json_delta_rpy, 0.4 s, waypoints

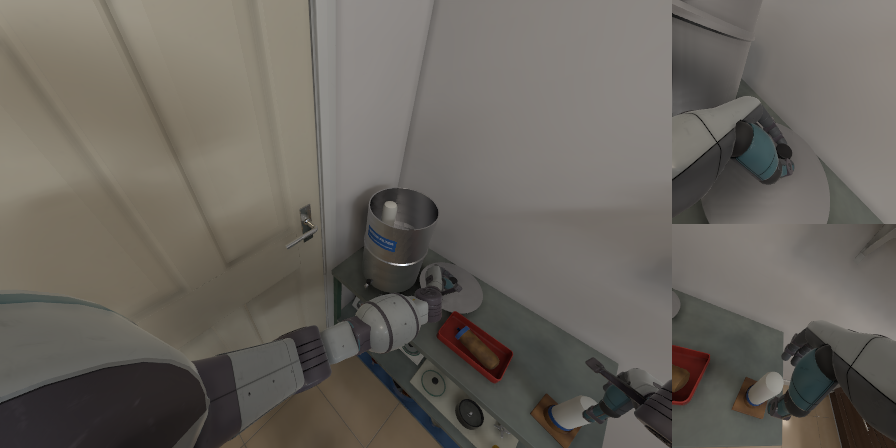R 475 -452 194, 1 0 -100, 77 -64 1, 76, tips 22 10 154, 30 106 155, 5 106 155. L 809 -150 42, 52 -67 -54, -79 -61 0, 11, tips 21 -36 153, 23 -80 154, 9 -56 78. Base. Camera 102 34 856, 68 30 -67, 41 -91 0

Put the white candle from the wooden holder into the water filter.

{"right": {"position": {"x": 6.9, "y": 0.0, "z": -49.5}, "rotation": {"roll": 0.0, "pitch": 0.1, "yaw": 0.0}, "grip": 0.55, "thumb": {"thumb_x": 0.0, "thumb_y": 4.0, "thumb_z": 0.0}, "index": {"index_x": 0.0, "index_y": -6.7, "index_z": 0.0}, "middle": {"middle_x": 0.0, "middle_y": -8.5, "middle_z": 0.0}}, "left": {"position": {"x": 0.0, "y": 0.0, "z": -0.3}, "rotation": {"roll": 0.1, "pitch": -0.1, "yaw": 0.0}, "grip": 0.00, "thumb": {"thumb_x": 2.6, "thumb_y": -28.1, "thumb_z": -9.1}, "index": {"index_x": 4.9, "index_y": 28.0, "index_z": -10.2}, "middle": {"middle_x": 0.0, "middle_y": 0.0, "middle_z": -0.1}}, "base": {"forward": 0.0, "left": 0.1, "turn_left": 0.0}}
